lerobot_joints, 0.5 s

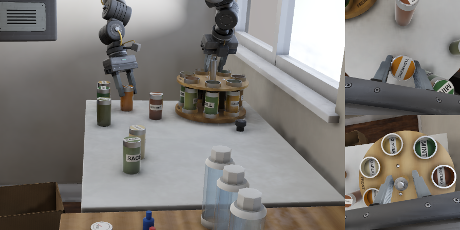R joints 92 -2 -116 47 -47 32 -112, 677 16 160, 5 43 -90, 99 -10 0, 40. L joints 85 31 -121 125 -36 -31 -79, 405 102 65, 18 -40 -90, -92 -40 0, 43. Torso joints 744. Camera -64 -1497 514, 35 89 -30, 93 -36 5
{"right_j1.pos": 92.4, "right_j2.pos": -1.6, "right_j3.pos": -116.2, "right_j4.pos": 46.6, "right_j5.pos": -46.8, "right_j6.pos": 31.6, "right_j7.pos": -112.3, "right_grip.pos": 37, "left_j1.pos": 84.5, "left_j2.pos": 30.7, "left_j3.pos": -120.7, "left_j4.pos": 124.8, "left_j5.pos": -36.4, "left_j6.pos": -30.5, "left_j7.pos": -78.6, "left_grip.pos": 39, "t1.pos": 744.3}

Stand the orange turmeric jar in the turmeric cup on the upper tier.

{"right_j1.pos": 96.4, "right_j2.pos": 0.3, "right_j3.pos": -114.5, "right_j4.pos": 50.3, "right_j5.pos": -49.3, "right_j6.pos": 31.9, "right_j7.pos": -110.8, "right_grip.pos": 37, "left_j1.pos": 91.0, "left_j2.pos": 28.8, "left_j3.pos": -120.6, "left_j4.pos": 126.2, "left_j5.pos": -38.7, "left_j6.pos": -26.6, "left_j7.pos": -72.4, "left_grip.pos": 32, "t1.pos": 741.6}
